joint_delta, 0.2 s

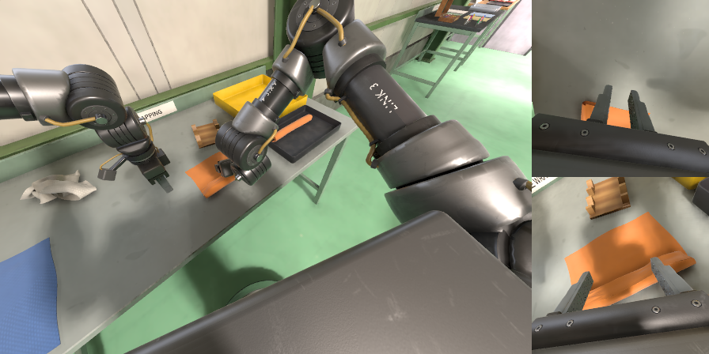R joints 111 3 -128 123 -63 -48 26, 551 -72 70, 74 14 -65, 10 -99 -10, 89. L joints 112 16 -117 99 -66 19 102, 526 139 82, -2 -1 -100, 94 34 -2, 26. Torso joints 634. Base. Head -22 52. Camera 120 -28 523, 57 -23 -79, -37 -93 0

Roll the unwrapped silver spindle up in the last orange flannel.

R452535497506549393358500 L508521499527498489504503 T499 B500500500
